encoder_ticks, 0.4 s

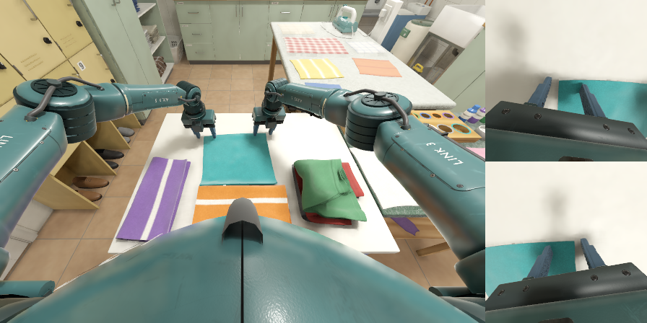R joints 80 5 -106 35 -81 61 -159, 650 -84 841, 18 11 -98, 17 -98 -8, 55. L joints 85 16 -114 51 -79 56 -148, 633 146 840, 19 -8 -98, -5 -100 7, 55. Torso joints 413. Base. Head 0 52. Camera 105 0 1335, 62 0 -78, 0 -100 0
2963,2100,840,2443,1125,2737,234,55,3019,2235,746,2633,1145,2682,361,55,413,0,0,2048,2047,2635

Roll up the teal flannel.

2956,2095,840,2433,1124,2730,233,55,3008,2230,750,2618,1147,2677,352,55,413,0,0,2048,2047,2635
